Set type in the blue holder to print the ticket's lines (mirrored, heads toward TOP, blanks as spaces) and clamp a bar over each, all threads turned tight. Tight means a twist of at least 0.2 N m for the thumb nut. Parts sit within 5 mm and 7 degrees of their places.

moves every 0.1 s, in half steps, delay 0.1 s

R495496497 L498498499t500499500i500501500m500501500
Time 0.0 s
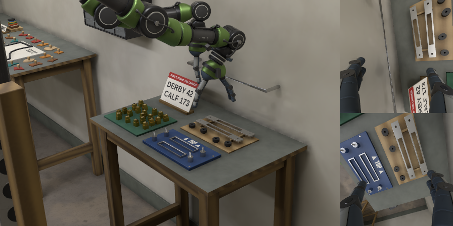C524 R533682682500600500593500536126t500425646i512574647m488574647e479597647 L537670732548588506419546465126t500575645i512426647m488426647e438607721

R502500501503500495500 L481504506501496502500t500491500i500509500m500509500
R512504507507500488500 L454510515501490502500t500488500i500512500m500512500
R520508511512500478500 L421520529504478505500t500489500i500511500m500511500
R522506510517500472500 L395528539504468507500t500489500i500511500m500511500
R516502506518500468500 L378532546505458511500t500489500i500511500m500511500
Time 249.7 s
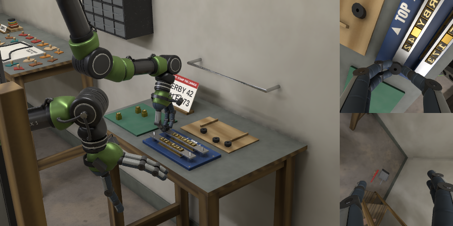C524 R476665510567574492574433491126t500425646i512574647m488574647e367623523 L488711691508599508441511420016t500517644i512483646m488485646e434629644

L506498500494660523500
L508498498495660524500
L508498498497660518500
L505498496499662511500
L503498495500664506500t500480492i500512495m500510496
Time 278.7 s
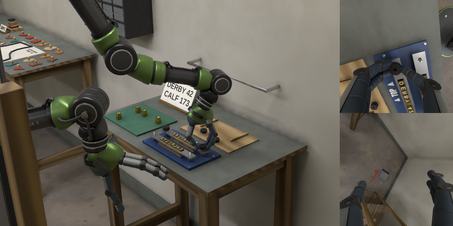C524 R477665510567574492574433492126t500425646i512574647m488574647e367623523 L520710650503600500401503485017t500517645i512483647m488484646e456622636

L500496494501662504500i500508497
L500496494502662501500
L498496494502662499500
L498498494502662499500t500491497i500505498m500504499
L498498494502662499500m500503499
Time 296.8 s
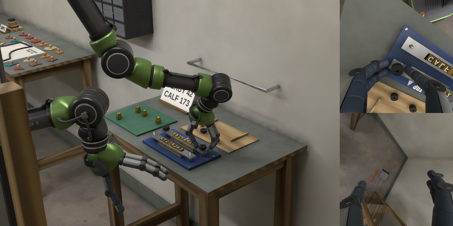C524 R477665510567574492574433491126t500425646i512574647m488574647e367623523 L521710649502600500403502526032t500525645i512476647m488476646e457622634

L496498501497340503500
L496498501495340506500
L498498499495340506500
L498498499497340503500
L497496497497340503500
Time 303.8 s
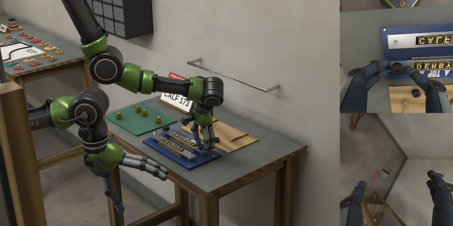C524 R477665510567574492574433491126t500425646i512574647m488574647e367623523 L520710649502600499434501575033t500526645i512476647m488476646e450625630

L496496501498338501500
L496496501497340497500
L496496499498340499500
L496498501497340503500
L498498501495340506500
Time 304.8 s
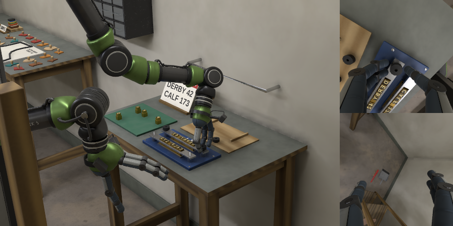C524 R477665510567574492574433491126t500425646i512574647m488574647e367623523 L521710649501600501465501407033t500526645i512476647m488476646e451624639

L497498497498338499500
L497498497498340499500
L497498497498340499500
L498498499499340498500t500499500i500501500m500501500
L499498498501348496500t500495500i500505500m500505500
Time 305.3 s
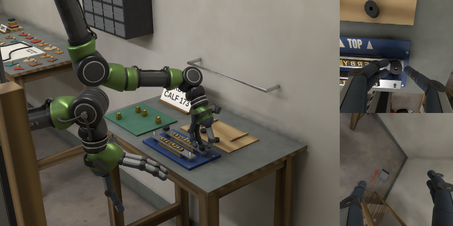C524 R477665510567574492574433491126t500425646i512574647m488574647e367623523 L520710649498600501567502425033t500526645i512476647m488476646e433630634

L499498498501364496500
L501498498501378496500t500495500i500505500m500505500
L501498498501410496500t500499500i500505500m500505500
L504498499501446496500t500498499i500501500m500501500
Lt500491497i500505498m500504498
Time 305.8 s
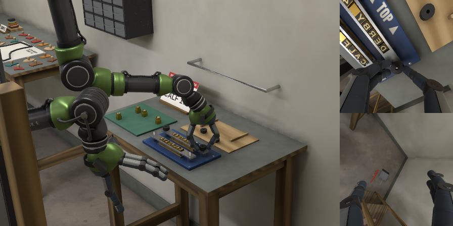C524 R477665509567574492574433491126t500425646i512574647m488574647e367623523 L520710649499600500600501500023t500522646i512482647m488482646e423631630

Lt500483493i500511495m500510496
Lt500483493i500512495m500511496
Lt500484493i500513495m500510496
Lt500481492i500515494m500511496
L494498500500524500500t500484494i500513495m500509497
L494498500500558500500
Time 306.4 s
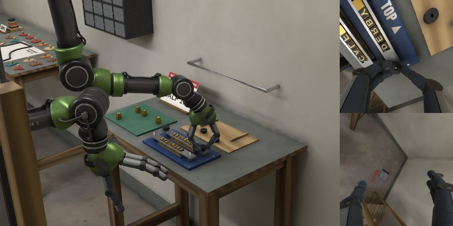C524 R477665510567574492574433491126t500425646i512574647m488574647e367623523 L521711649500600500600500506016t500518644i512483646m488486645e422631629

L494496502500590500500t500481492i500516494m500510496
L496496501500620500500t500478490i500517493m500512495
L496496501499640498500
L498496501498654499500
L498496501497662497500
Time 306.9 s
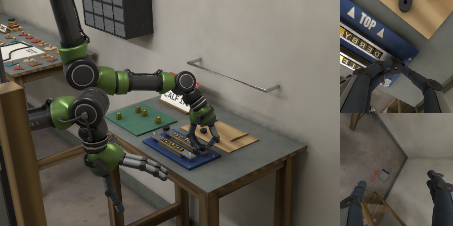C524 R477665509567574492574433491126t500425646i512574647m488574647e367623523 L520711649498600501587502451016t500518644i512484646m488487645e427631631

L500496500498664499500
L500496500496666499500
L500496500496666501500
L502496499496666501500
L502496499496666501500
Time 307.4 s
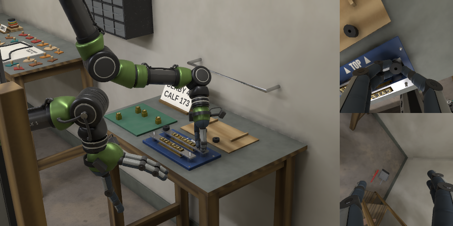C524 R476665510567574492574433491126t500425646i512574647m488574647e367623523 L520711649500600502497502400015t500518644i512483646m488487645e443627638

L501494498499666502500
L501494498500662500500
L501496496500656500500
L501496496499638502500
L500494494499618504500
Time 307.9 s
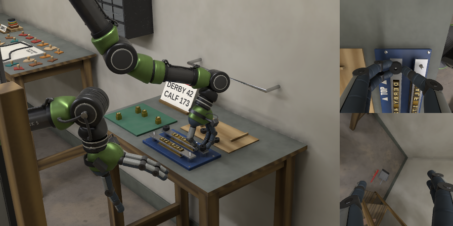C524 R477665510567574492574433492126t500425646i512574647m488574647e367623523 L520711650503600501406503465015t500518644i512483646m488487645e457622637

L500494494500596506500
L500496494501578504500
L500496492501566502500
L498496492500560500500
L498496492500556500500
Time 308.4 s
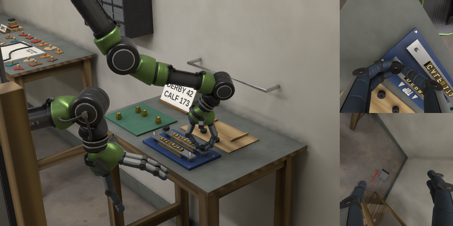C524 R477665510567574492574433492126t500425646i512574647m488574647e367623523 L520711650501600500403501524015t500518644i512483646m488487644e458622634

L498496492501556502500
L497496490501556502500
L497496490499556502500
L495496491498556501500t500480491i500519492m500510496
L495496491498554501500
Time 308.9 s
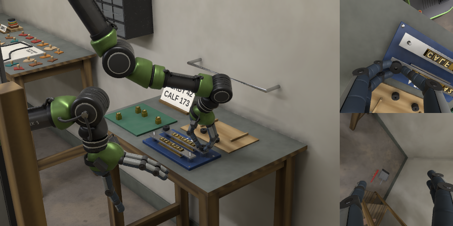C524 R477665510567574492574433492126t500425646i512574647m488574647e367623523 L521711650500600500416500554015t500517644i512483646m488488644e455623632

L493496491500544500500
L493496491500534500500
L493496490501526502500
L493496490501522502500
L493496490501522502500
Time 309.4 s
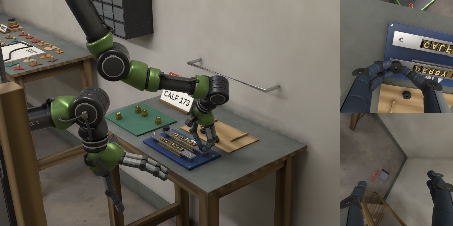C524 R477665510567574492574433491126t500425646i512574647m488574647e367623523 L521711650501600500433500574014t500517644i512483646m488489644e451625631

L491496492498520501500
L491496492498520501500
L491496492498520501500
L497496497500498500500
hold
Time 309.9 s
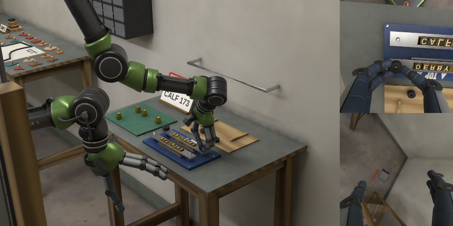C524 R477665510567574492574433492126t500425646i512574647m488574647e367623523 L521711650500600500443500582014t500517644i512483646m488489644e449626630

hold
hold
hold
L496496493501514502500
L493496491501528502500
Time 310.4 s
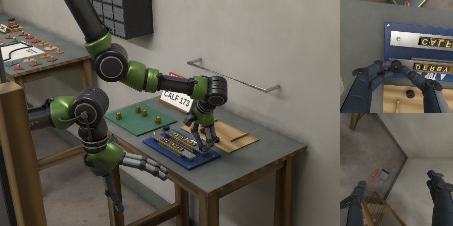C524 R477665510567574492574433491126t500425646i512574647m488574647e367623523 L521711650501600500440500580014t500517644i512483646m488489644e450625630

L493496491501540502500
L493496491500546500500m500507497
L493496491500550500500
L493496491500552500500
L491496492501552502500
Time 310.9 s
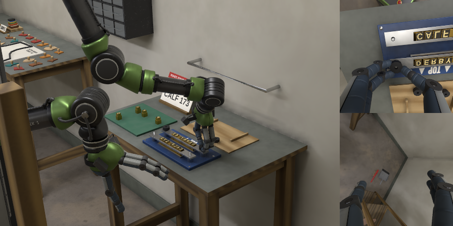C524 R477665510567574492574433492126t500425646i512574647m488574647e367623523 L521711650500600500459500591014t500517644i512482646m488489644e446627630

L492496494501550502500i500521491
L494496493500538500500
hold
L494496495500512500500
hold
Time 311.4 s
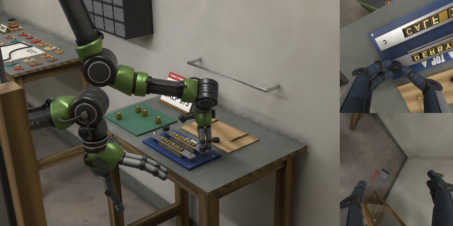C524 R477665510567574492574433492126t500425646i512574647m488574647e367623523 L521711650500600500486500599014t500517644i512483646m488489644e441628629

hold
hold
L498498499500500500500
hold
hold
hold
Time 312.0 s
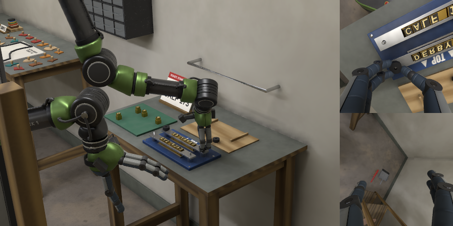C524 R477665510567574492574433491126t500425646i512574647m488574647e367623523 L521711650500600500486500599014t500517644i512483646m488489644e441628629

L498498499500500500500
hold
hold
hold
L498498499500500500500
hold
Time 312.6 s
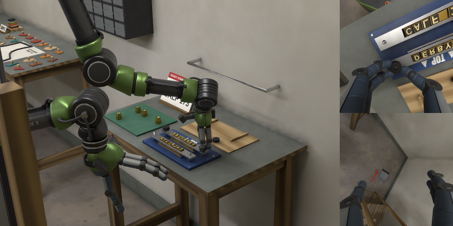C524 R477665510567574492574433491126t500425646i512574647m488574647e367623523 L521711650500600500485500599014t500517644i512483646m488489644e441628629

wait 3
Lt500489496i500512496m500504498
Lt500499500i500501500m500501500
Lt500501500i500499500m500499500
Lt500502500i500498500m500497500
Lt500503500i500497500m500496500
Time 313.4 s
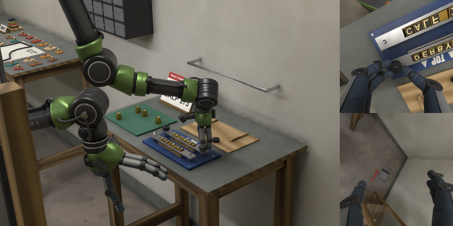C524 R477665510567574492574433491126t500425646i512574647m488574647e367623523 L521711650500600500484500599017t500519644i512481646m488488645e442628629

Lt500503500i500497500m500496500
Li500497500m500497500
Lt500500499i500499499m500497500
Lm500499500
Lt500499500m500498500
Lt500502501i500499501m500495501
Lt500503501i500498501m500494501
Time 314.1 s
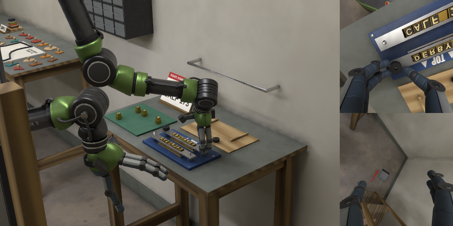C524 R477665510567574492574433491126t500425646i512574647m488574647e367623523 L521711650500600500485500599024t500521644i512478645m488482645e441628629

Lt500503501m500495502
hold
Lt500502501m500498501
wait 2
L498472501500506500500
L497448505
L500436537500510500500
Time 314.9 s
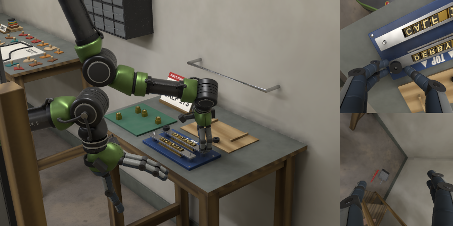C524 R477665510567574492574433491126t500425646i512574647m488574647e367623523 L521709650500600500486500599032t500525646i512476646m488476647e440628629

L501444577500512500500
L505462611500516500500
L507478631500518500500
L509490639500520500500
L507496641502520499500
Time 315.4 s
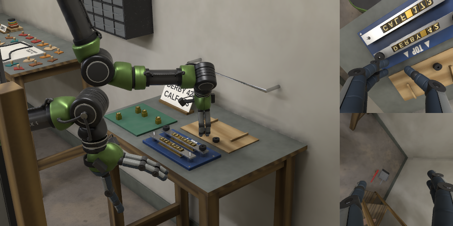C524 R476665510567574492574433491126t500425646i512574647m488574647e367623523 L522700667500600500496500600032t500525646i512476646m488476647e440628634

L505502640502522499500
L506508636502520499500
L504532615502518499500
L502554587502516499500
L500564552502512499500
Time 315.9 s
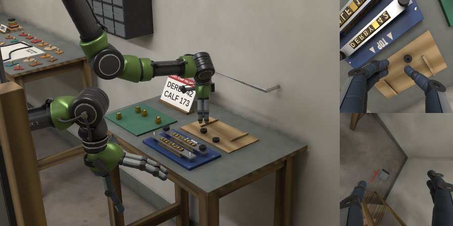C524 R477665510567574492574433491126t500425646i512574647m488574647e367623523 L524702691500600500508500600032t500526646i512476646m488476647e445626640

L499556525500508500500
L498534509
L498516501
hold
hold
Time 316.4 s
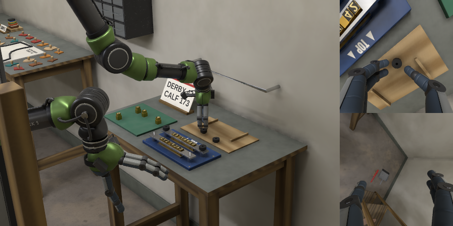C524 R477665510567574492574433491126t500425646i512574647m488574647e367623523 L524712698499600500514500599032t500525646i512476646m488476647e450624645

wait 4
L499498498
hold
hold
hold
L500510500
L501520502
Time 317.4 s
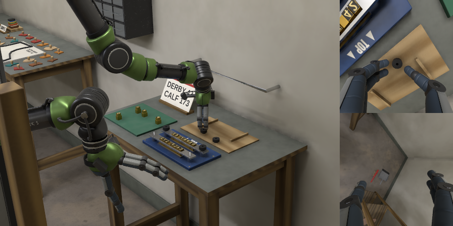C524 R477665510567574492574433491126t500425646i512574647m488574647e367623523 L524712698500600500514500599032t500525646i512476646m488476647e450624645

L501530502502498499500
L499532502t500496500i500503500m500504500
L498526501t500495500i500504500m500505500
L498518499t500495500m500505500
Lt500495500i500504500m500505500
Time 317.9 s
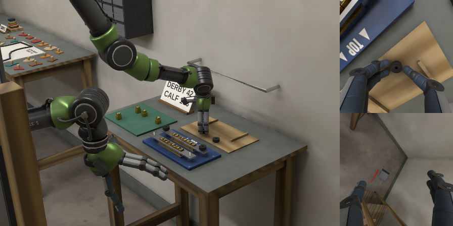C524 R477665510567574492574433491126t500425646i512574647m488574647e367623523 L524718698500600500513500599025t500521646i512479646m488480647e454622647

L499502498499500498500t500495500i500504500m500505500
Lt500495500i500504500m500505500
Lt500499500i500499500m500501500
Lt500496498i500502499m500502499
Lt500493497i500505498m500505498
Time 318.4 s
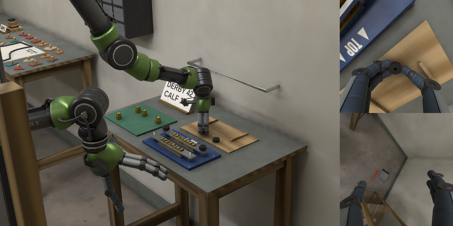C524 R476665510567574492574433491126t500425646i512574647m488574647e367623523 L525718698500600500513500599020t500519646i512480647m488483647e454622647

L498496499t500491496i500507498m500507497
L498476499500494500500t500492497
L498452499500484500500i500507498
L498424499500460500500
L493410496500432500500
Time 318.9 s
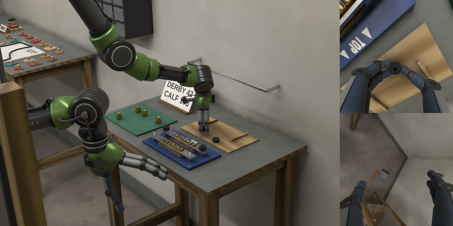C524 R477665510567574492574433491126t500425646i512574647m488574647e367623523 L525714698500600500508500600017t500517645i512481646m488483646e453622646

L469414488500406500500
L440432480500386500500
L415456472500376500500
L401474468499370502500
L397488467499368502500
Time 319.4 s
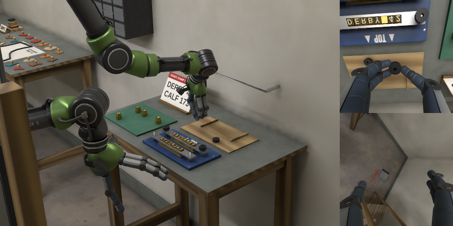C524 R477665510567574492574433491126t500425646i512574647m488574647e367623523 L514701694501600500438501578017t500517645i512481646m488483646e449624644

L397494467499370498500
L390498465501374483500
L385500462507380465500
L378500460510382455500
L380498458507384459500
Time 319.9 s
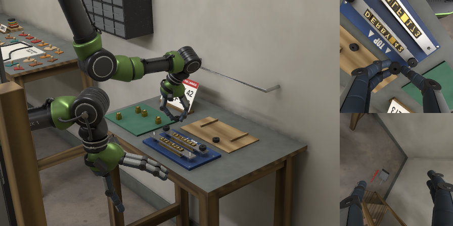C524 R477665510567574492574433492126t500425646i512574647m488574647e367623523 L496701689511599505401511513017t500517645i512481646m488483646e437628640

L389496461500394473500
L408498468492412488500
L438500478491442496500
L468500489492468500500
hold
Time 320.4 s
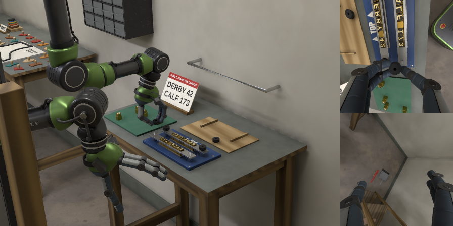C524 R476665510567574492574433491126t500425646i512574647m488574647e367623523 L478700682520597515414525455017t500517645i512481646m488483646e416632628

L496500499
hold
hold
hold
L498500501
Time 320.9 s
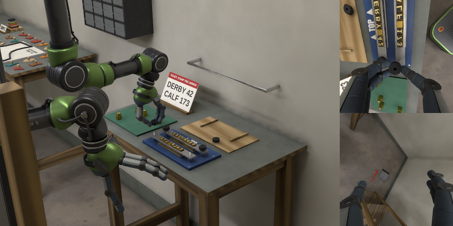C524 R476665510567574492574433491126t500425646i512574647m488574647e367623523 L477700682519597515416524451017t500517645i512481646m488483646e416632628

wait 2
L500500500
hold
L500500500501500502500t500494498i500508497
hold
L498500499
L498500499
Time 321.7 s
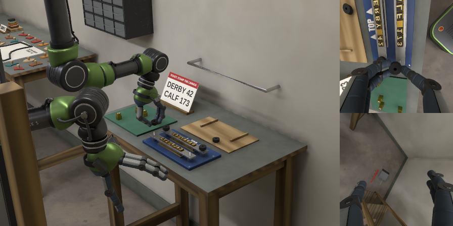C524 R476665510567574492574433491126t500425646i512574647m488574647e367623523 L477701682518597515416523451018t500517645i512481646m488484646e416632628

hold
hold
L498496499502492491500
L497494497504480484500
L497494497499450482500
L497496497491422482500
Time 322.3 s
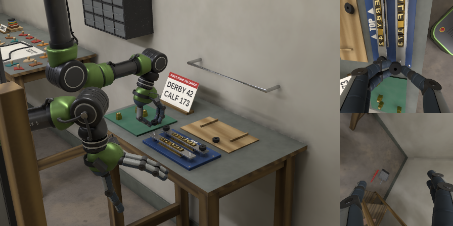C524 R477665510567574492574433491126t500425646i512574647m488574647e367623523 L477701682520597516418526449018t500517645i512482646m488484646e415632627

L500498500480400487500
L501498502471390492500
L501498504464386498500
L501498502461386501500
L501498502463384502500
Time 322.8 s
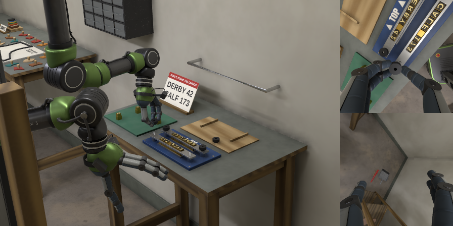C524 R476665510567574492574433491126t500425646i512574647m488574647e367623523 L477700682518597517466522408018t500517645i512482646m488484646e415632627

L501496502469382501500
L500496500475380499500
L499498498479380498500
L499498498482378497500
L499498498485378498500
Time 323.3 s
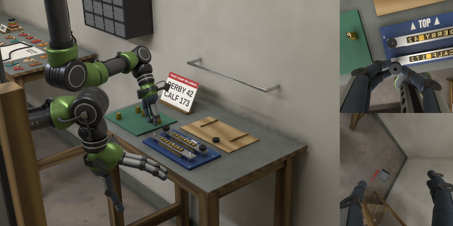C524 R476665510567574492574433491126t500425646i512574647m488574647e367623523 L477700683508600506551501414018t500517645i512482646m488484646e414632625

L500498500487378499500
L499498498488378501500
L499498498490378501500
L499498498492378502500
L500500500494380502500
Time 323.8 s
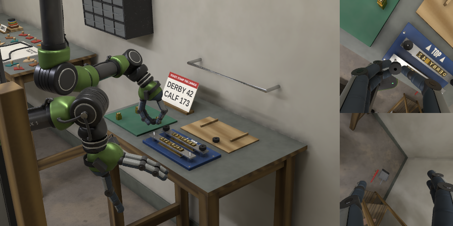C524 R476665510567574492574433491126t500425646i512574647m488574647e367623523 L477700683503600502598497480018t500517645i512482646m488484646e407630616

L502498499497384503500
L502498501497400503500
L504498501498422501500
L502500501500450500500
L502500499
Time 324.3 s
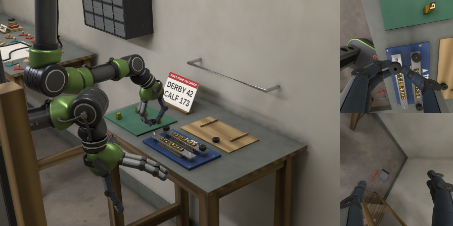C524 R476665510567574492574433491126t500425646i512574647m488574647e367623523 L477700683500600500590500543018t500517645i512482646m488484646e403630614

hold
hold
hold
hold
hold
hold
